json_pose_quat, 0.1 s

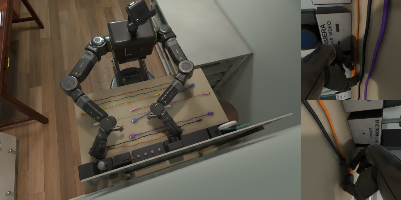R 691 -403 2, -7 -66 -74, 99 -12 0, 3, tips 18 34 106, 18 59 108, 6 43 74, -10 40 66, -21 39 60. L 721 125 12, 16 76 -63, -98 21 -1, 5, tips 15 -33 125, 15 -62 126, 6 -43 74, -10 -40 66, -21 -39 60. Base. Camera 897 -179 997, -39 18 -90, 30 95 6
{"right": {"position": [0.691, -0.403, 0.002], "rotation": [0.239, 0.698, 0.620, -0.266], "gripper": 0.003, "thumb": [0.018, 0.034, 0.106], "index": [0.018, 0.059, 0.108], "middle": [0.006, 0.043, 0.074], "ring": [-0.010, 0.040, 0.066], "little": [-0.021, 0.039, 0.060]}, "left": {"position": [0.721, 0.125, 0.012], "rotation": [0.335, -0.571, 0.700, 0.268], "gripper": 0.005, "thumb": [0.015, -0.033, 0.125], "index": [0.015, -0.062, 0.126], "middle": [0.006, -0.043, 0.074], "ring": [-0.010, -0.040, 0.066], "little": [-0.021, -0.039, 0.060]}, "base": [0.000, 0.000, 0.000]}

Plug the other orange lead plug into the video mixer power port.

{"right": {"position": [0.690, -0.403, -0.001], "rotation": [0.238, 0.697, 0.621, -0.268], "gripper": 0.001, "thumb": [0.018, 0.035, 0.105], "index": [0.018, 0.057, 0.107], "middle": [0.006, 0.043, 0.073], "ring": [-0.010, 0.039, 0.066], "little": [-0.021, 0.039, 0.059]}, "left": {"position": [0.721, 0.126, 0.011], "gripper": 0.000, "thumb": [0.016, -0.044, 0.121], "index": [0.017, -0.050, 0.122], "middle": [0.006, -0.043, 0.071], "ring": [-0.010, -0.040, 0.063], "little": [-0.021, -0.039, 0.058]}}
